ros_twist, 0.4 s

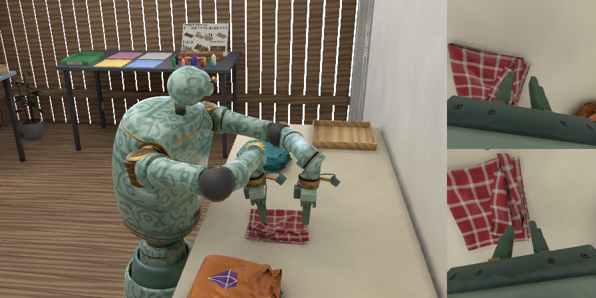R 433 -68 92, 19 4 -98, 24 -97 1, 29. L 567 -36 92, -3 0 -100, 22 -97 -1, 29. Base. Camera 799 -1363 919, -33 86 -40, 94 35 -3

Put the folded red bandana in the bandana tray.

right_twist: {linear: {x: -0.003, y: 0.011, z: 0.006}, angular: {x: -0.02, y: 0.00, z: 0.00}}
right_gripper: {position: 0.029}
left_twist: {linear: {x: 0.000, y: 0.009, z: 0.006}, angular: {x: -0.01, y: -0.01, z: 0.00}}
left_gripper: {position: 0.029}
cmd_vel: {linear: {x: 0.000, y: 0.000}, angular: {z: 0.000}}
